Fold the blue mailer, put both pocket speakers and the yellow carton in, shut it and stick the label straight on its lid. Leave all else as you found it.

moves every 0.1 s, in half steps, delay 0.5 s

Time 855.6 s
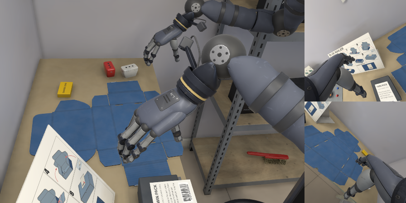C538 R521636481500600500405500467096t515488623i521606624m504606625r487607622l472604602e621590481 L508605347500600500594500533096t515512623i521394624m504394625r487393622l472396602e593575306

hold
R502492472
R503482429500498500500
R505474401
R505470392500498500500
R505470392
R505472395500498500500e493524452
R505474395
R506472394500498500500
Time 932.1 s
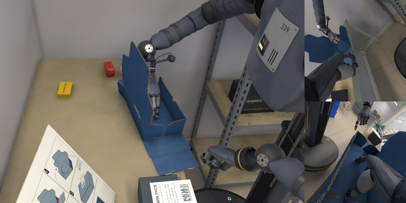C538 R513678462494600495526497404096t515487622i524606624m506608625r490540567l479539559e567602526 L559676385459591489535505406000t533422594i529390621m505460564r490463559l478462554e625619300

Rm497492503
hold
Rt505505501
Rm498492502
Rm498491502
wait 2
Rm498490503
Rt505506501
hold
Rt504507501
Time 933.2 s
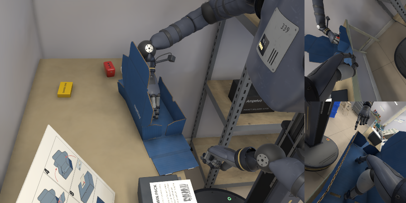C538 R513678462494600496526497404096t515486622i524606624m506608625r490540567l479539559e567602526 L559676385459591489535505406000t533422594i529390621m505460564r490463559l478462554e625619300

Rm498489504
hold
Rt503506502
Rm498488504
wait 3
Rm498490503
hold
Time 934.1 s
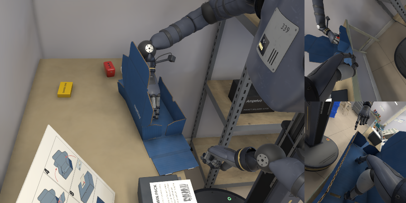C538 R513678462494600495526497403096t515486621i524606624m506607625r490540567l479539559e567602526 L559676385459591489535505406000t533422594i529390621m505460564r490463559l478462554e625619300

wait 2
Rt504506501
hold
L494504500
Rm498490502 L493518499499500501500
L491530497499500504500
Rm499489502 L491536497499500504500
L491534497499500504500
L486520498
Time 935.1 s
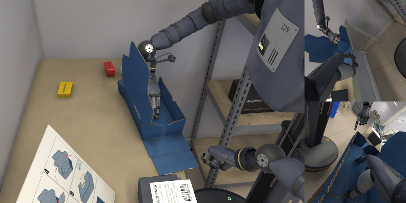C538 R513678462494600495526497403096t515487622i524606624m506607626r490540567l479539559e567602526 L559676385459591489535505406000t533422594i529390621m505460564r490463559l478462554e625619300

L481508496
L477502495
L480498495
L486482498501502499500
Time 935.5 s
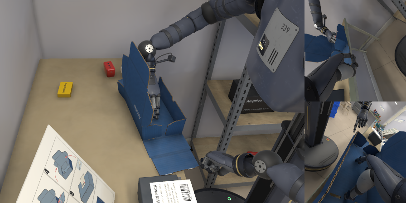C538 R513678462494600496526497403096t515486622i524606624m506607625r490540567l479539559e567602526 L557682384457589488535505406000t533422594i529390621m505460564r490463559l478462554e626619302

L492466500503502500500
Rm498488503 L490456502507502501500
Rm498488504 L487452505508504500500
L482448511510504498500i498500500
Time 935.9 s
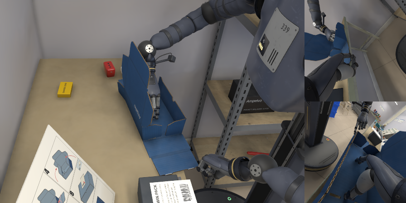C538 R513678462494600496526497403096t516486622i524606624m506607625r490540567l479539559e567602526 L554684383456589488535505406000t533422594i529390621m505460564r490463559l478462554e624620301

Rm499488504 L479446516510502495500
L474444522508502494500i497501501
L468444528507500493500i496502501
L464444538505500489500
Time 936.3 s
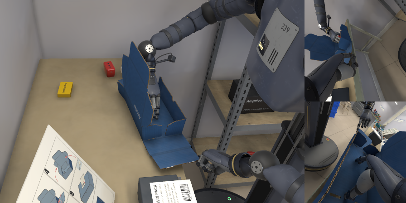C538 R513678462494600496526497403096t515486622i524606624m506607625r490540567l479539559e567602526 L553677383455589493533509406000t533422594i530390621m505460564r490463559l478462554e622619298

L463448545504498487500i498500500
L464454551501498487500
L462462555501500487500
L458470559501500484500i500498499
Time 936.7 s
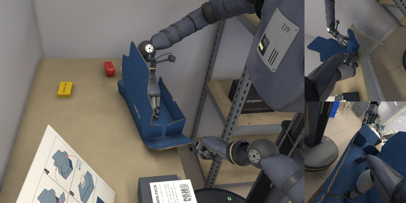C538 R513678462494600495526497403096t515487622i524606624m506607625r490540567l479539559e567602526 L550665387458591499530513406000t533422594i529390621m505460564r490463559l478462554e615619295

Rm499487503 L455478562501498482500i501498499
L454486564499496480500
L455492562498498482500i501498499
L455496557498498482500i501498499
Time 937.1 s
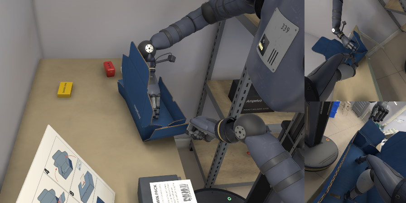C538 R513678462494600495526497403096t516487622i524606624m506607625r490540567l479539559e567602526 L543654396465594501532513406000t533422594i527392622m505460564r490463559l478462554e604628303

Rm498487503 L454502553498496482500i501497499e428500556
L449512548498496482500e424492541
L450516541498496485500e439492536
L468512525e471496525
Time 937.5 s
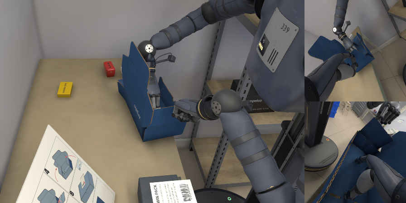C538 R513678462494600495526497403096t516486622i524606624m506607625r490540567l479539559e567602526 L535650409478598500535508407000t533422594i528391622m505460564r490463559l478462554e589637321

L486506509i499497499
hold
L497504500499500499500
hold
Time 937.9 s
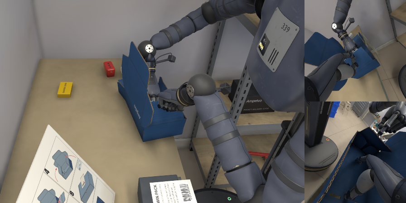C538 R513678462494600495526497403096t516486622i524606624m506606625r490540567l479539559e567602526 L526651419491600498537502407000t533422594i529391622m505460564r490463559l478462554e574638334

hold
hold
Li500500499
hold
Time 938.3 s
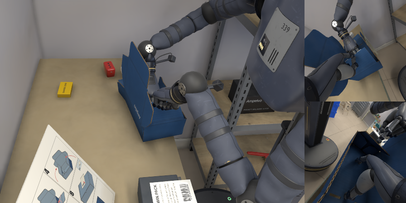C538 R513678462494600495526497403096t516487622i524606624m506606625r490540567l479539559e567602526 L524651421493600498538501408000t533422594i529389621m505460564r490463559l478462554e570637337

Li500501500
hold
hold
Rm499488502 Li500501501
Lt500503504i500502501m500500502
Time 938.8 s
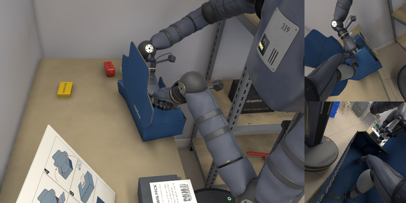C538 R513678462494600495526497403096t516487622i524606624m506606625r490540567l479539559e567602526 L524652421493600498538501407000t533422594i529389621m505460564r490463559l478462554e570637338

Lt498521520i498503502m500503514r500499501l500500501
Rm499488503 Lt492548531i496507504m500484546
Lt486574527m500456558r500498505l501500502
Lt487565513i497503502m501435545l501499504
Lt488547499m501446518r500499505
Lt494524495i498500500r500499503
Rm499487504 Lm500489499
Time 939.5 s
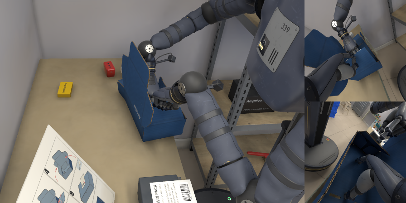C538 R513678462494600496526497403096t516487622i524606624m506607625r490540567l479539559e567602526 L524651421493600498538501408000t533426600i529390621m505461567r490463559l478462554e570637338

Ll500499501
L497508506509502503500t499499500i499503501m500501500
L506516511524504509500m500502500
L509520514530504512500t499494502i500503501m500501500
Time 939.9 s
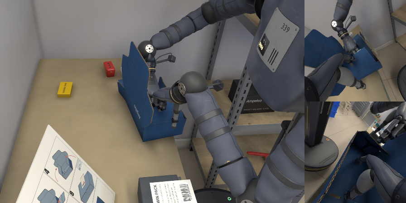C538 R513678462494600496526497403096t516487622i524606624m506607625r490540567l479539559e567602526 L524652421493600498538501407086t519500626i525394624m506405626r490461564l479462558e570637338

L502516515524504509500t500497501i501503501m501502500
L493514516517502508500t500496501m501500500
L492512514514500505500t500491502i500503501m501503501l501500499
L492512512513502504500t500483502i500506501m500507500r500500497l501500497
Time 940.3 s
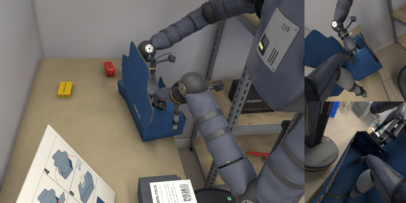C538 R513678462494600495526497403096t516487622i524606624m506606625r490540567l479539559e567602526 L524652422492600500537503407096t516511623i523395624m506395625r490460566l478461559e571638336

L493510510513502504500t501472501i499512502m500512500
L492510509513500504500m500511500r500500497
L493512507513500504500t501477497i499514501m500512500r500500497l500500498
L495512506511502505500t501487496i500513499m500512498l501500498
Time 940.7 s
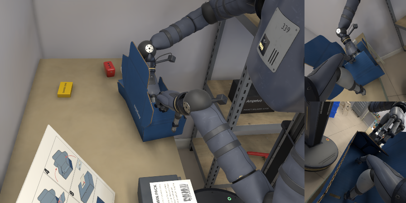C538 R513678462494600495526497403096t516487622i524606624m507606625r490540567l479539559e567602526 L525655425485597519534523409093t515507625i524399626m506399625r490460566l478461559e579638330

L495512506510502504500t499519498i501499497m500499499r499499504l500500502
L493512504510500504500t499523500i501497496m500495500r499499504l500501503
L494512503509500503500t499524500i501494497
L495508506509500503500t500506499i501501498m500501500r500500502l500500502
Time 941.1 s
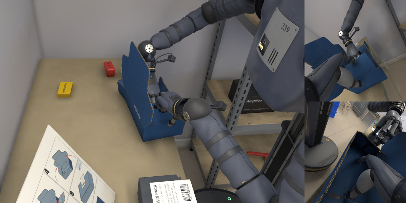C538 R513678462494600495526497403096t516487622i524606624m506606625r490540567l479539559e567602526 L525656427482594529532534412058t516482626i523408628m506410626r491460563l479461557e582638328

L493508507509500503500t500499500i501502500m500503500
L495508506507500501500i500504501m500500501
L495508506504502501500t500491500i499507501m500503500r500500499
L495508506t501484499i499510501m500507499r500500497l500500498
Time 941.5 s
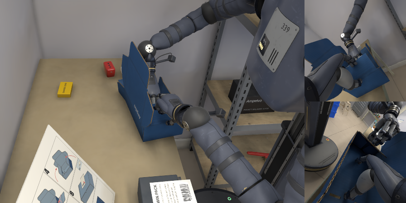C538 R513678462494600495526497403096t516487622i524606624m507606625r490540567l479539559e567602526 L524658428478590537530542415057t515486625i523414625m506414625r490460564l479461557e583638325

L493510504496500496500t501475497i499514500m500512498l501500497
L495510506487498491500t501484498i499509500m500507499r500500497
Rm498488502 L495512509478498488500t500490499i500506500m500503500r500500497l501499497
L493514510474498487500t500498500i500501500m500498501r500500497
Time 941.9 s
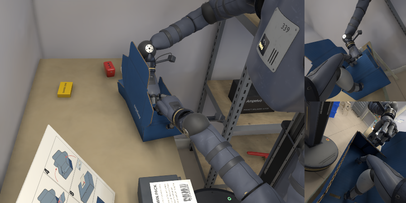C538 R513678462494600495526497403096t516487622i524606624m506606625r490540567l479539559e567602526 L524659429476587543529548418062t515492624i524415624m506415625r490460566l479461559e584637323

L492518509473498485500r500499498
Rt503506502 L493522507473500485500l500500499
L494526503475500485500t501495500i500504500m500503500
Rm499489503 L496528502475498485500l500500501
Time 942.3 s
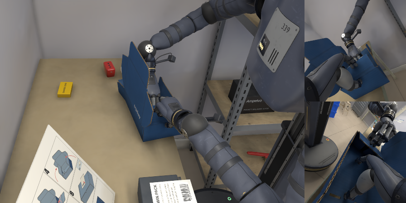C538 R513678462494600495526497403096t516487622i524606624m506606625r490540567l479539559e567602526 L524660429479589540530545416041t515481624i523425625m506424624r490460563l479461557e583637324

L497530500476500488500t501493499i500504500m500504500r500500501
Rm500490504 L497528500478500491500
Lt501495499
Rt503506501 L494510503t500496500i500503500m500502500
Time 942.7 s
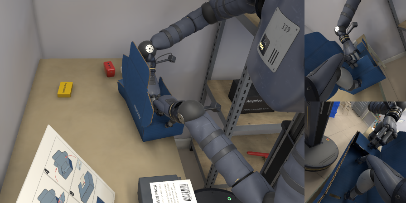C538 R513678462494600496526497403096t515486622i524606624m506606625r490540567l479539559e567602526 L524662429487596523534526410042t515481624i523426625m506423625r490459561l479460555e579639332

Lt500495500m500502500
Lt500494499i500503500m500503500
Rt503505501m499489503 L494504503497500497500t500492499i500505500m500503500r500499499l500500499
L496508502491500495500t501490498m500504499
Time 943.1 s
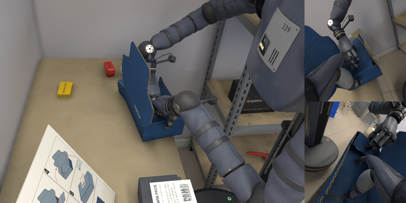C538 R513678461494600495526497403096t515486622i524606624m506605625r490540567l479539559e567602526 L524665428494599510536511407034t515477624i523429624m506426624r490459561l479460555e575639337

L496508502487500493500t501489498i500506499m500504499
L496508502487500493500t501488498i499507499m500505499
L497508500487500493500t501488497i499508498m500505499
L496508499489500495500t501487497m500505499r500500499
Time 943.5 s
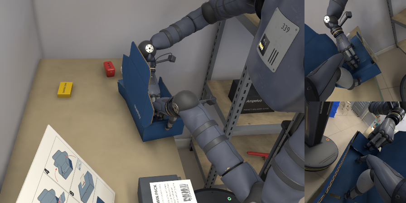C538 R513678462494600495526497403096t516487622i524606624m507607625r490540567l479539559e567602526 L524666428495600508536509407032t515476624i523430625m506428625r490459561l479460556e574639337

L496506499489500495500t501487497i499508498m500505499
L496504502489500495500t501487497i499508498m500505499
L496504502489500495500t501487497i499509498m499505499l500499499
Rm498489503 L496504502490500496500t501486496i499509498m499505499r500500499
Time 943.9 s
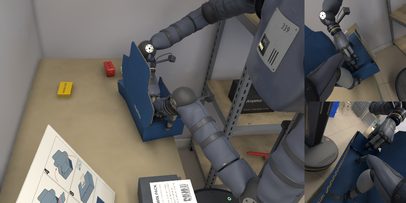C538 R513678462494600496526497403096t516487622i524606624m507607625r490540567l479539559e567602526 L524667428499600501537501407026t515473623i524433625m506432624r490458561l478460555e572638340

L496504502493500496500t501484495i499509498m500506498
Lt501484494i499509497m500506498
Lt501483494i499510497m500506498r499500499l501500499
Lt502482494i499510497m500506498
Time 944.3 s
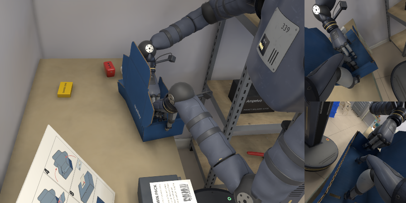C538 R513678462494600495526497403096t516487622i524606624m507607625r490540567l479539559e567602526 L525668427503600492536492407016t515468623i523437624m506436624r490458560l478460555e569638342

Lt502481493i499510497m500506498r500499499
Rm499489503 L494502503499500499500t502479492i499510496m500506498r500499499l500500499
L495504506494500497500t502478491i499510496m499506498
L493504510489500495500t502478491i499511496m499506498r500499499
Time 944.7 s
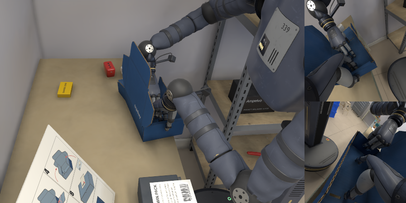C538 R513678462494600495526497403096t516487622i524606624m506607625r490540567l479539559e567602526 L525668426505599487536486408011t515465622i522440624m506439623r490458559l478459554e567637344

L493506510484502493500t502476490m499506498
L493506510484502493500t503475489i498511496m500506498r500500499l500499499
L493506507489502495500t503473488
Lr500500499
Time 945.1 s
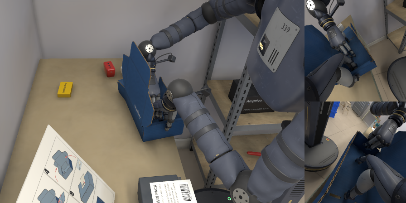C538 R513678462494600495526497403096t516487622i524606624m506606625r490540567l479539559e567602526 L525668426505599486536485408005t515463622i522443624m506442622r490458558l479459553e567637344

hold
hold
L493514504504500501500t502474489m500504498
L494522503510500504500t502477490i499509496m500503499
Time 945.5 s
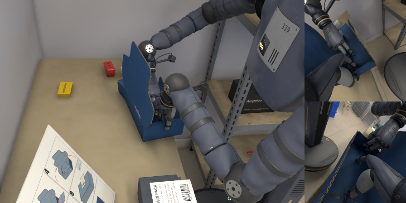C538 R513678462494600495526497403096t516487622i524606624m506606625r490540567l479539559e567602526 L525668426509597477535475410005t515464623i523445624m506444622r490457557l478459552e564636349

L496528502514500505500t502477491i499507497m500501500
L494534500514500505500t503478491m500503499
L494534500514500505500t503479492i499505499
L496532502513500504500
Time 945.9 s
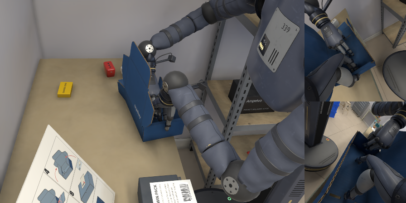C538 R513678462494600495526497403096t516487622i524606624m506606625r490540567l479539559e567602526 L525668426510596475534473410005t515464623i522445624m506444623r490457556l478458551e563635350

L497530500507500501500m500501500
Lt503477492
Li500502499
Rm500490503 L497526497503498497500
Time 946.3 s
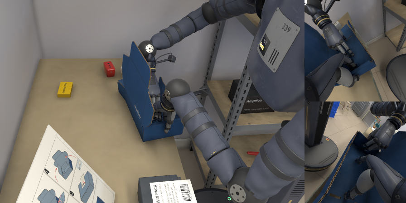C538 R513678462494600495526497403096t516487622i524606624m506606625r490540567l479539559e567602526 L525671426506599484535483408004t514465623i522446623m506445622r490457556l478458551e567637345

Lt502477492
hold
L499528499
L499534499t502478492
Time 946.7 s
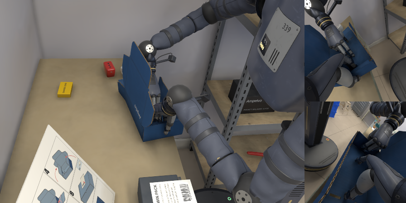C538 R513678462494600495526497403096t515487622i524606624m506606625r490540567l479539559e567602526 L524672427502599489534489407005t515468624i522448623m506447621r490457555l478458551e569637343

L499542499
L498542496m500499500
hold
hold
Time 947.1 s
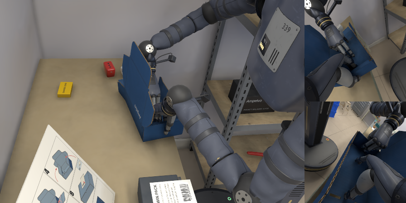C538 R513678462494600495526497403096t515487622i524606624m506606625r490540567l479539559e567602526 L524672427502599489534489407005t515468624i522448623m506447621r490457555l478458551e569637343

hold
L497518497t503473490i499502499m499502499
L496500499t502476492i499503499m500503499r500500502e510504501
L496498502t501492498i500502499m500501499r500500501
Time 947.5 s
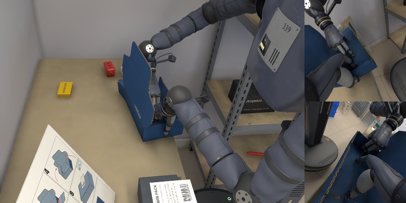C538 R513678462494600495525497403096t515487622i524606624m506606625r490540567l479539559e567602526 L524673427501599489534490407007t515470624i522449622m506447621r490457553l478458551e569637343

L494500503t500502500i500500499m501498500r500500499
Lt500504500i500499500m500496501
Lt500504500i500497500m500495501
Lt500504500i500496501m500496501
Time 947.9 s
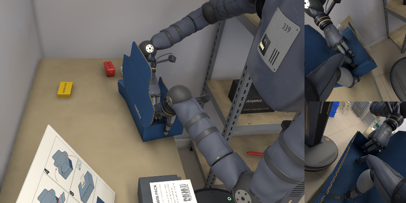C538 R513678462494600495525497403096t515487622i524606624m506606625r490540567l479539559e567602526 L524673427502599488534488407006t515469624i522449622m506446621r490457553l478458551e568637343

Rm499490503 Li501496501m500497501r500501500
Lt501500500i501493502m500495502r500502506l500500503
Lt500498500i501493502m500494503r500502505l501502505
Li501493501r500502509l501503504
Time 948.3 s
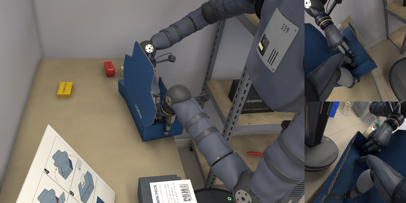C538 R513678462494600496525497403096t516487622i524606624m507607625r490540567l479539559e567602526 L524672427503599490535489407010t515471624i522448622m506446621r490457554l478458551e569638343

R504532507 L497504500m500497501r499501507l501502503
R504516507506502500500 L497494497i500498500r499501507l501501502
R504498507504504501500m499490503 L500484494t500494500i500502501m500503501r499500508l501500504
R502482507504506504500m500490502 L500486494t500494500r500500505
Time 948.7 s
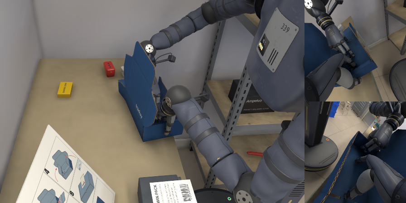C538 R513678462494600496525497403096t516487622i524606624m507607625r490540567l479539559e567602526 L524672427503599490535490407018t515475624i523443624m506441623r491458554l478458552e570638343

R500468508503506506500t500500501 Lt500494500i500504500m500504500l500500502
R498462520500506506500t497498500m501505498 Lt500495500i500505500m500506500
R489466539497504506500t497497500m501508498 Lt499500500i500505500m500506500
R478470567497504506500t498497500m501508498e511454524 Lt500501500i500505500m500505500
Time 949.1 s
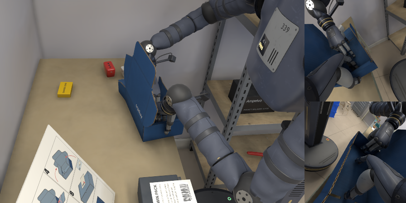C538 R513678462494600496525497403096t516489622i524606624m505607626r490540567l479539559e567602526 L524671427503600491535490407022t515473624i524436625m506436625r490460561l479461556e569638343

R472472589497504506500t499498500m500505499 Li500506500m500501500
R469470597497504506500 Li500506500
R473468593499504504500 Lt500498500i500504500m500501500
R479462581497500503500 Lt501485496i499505498m500507497r500500499l500500499
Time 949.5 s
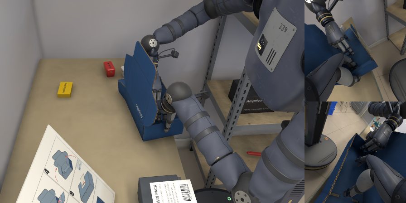C538 R513672464491600497522499402096t518491623i524606624m505598628r490540567l479539559e569597530 L524669426504599490535490407012t515467625i524440625m506440625r490460566l479461559e569638343

R488458568496496502500 Lt503473490i497509495m499512494r500500497l501500497
R508450556494488497500 Lt504465484i496514492m499515491
R524446547496482493500 Lt504468485r500500497
R521464528497486494500 Lt504468485i497516493m500515492r500500497l501499497
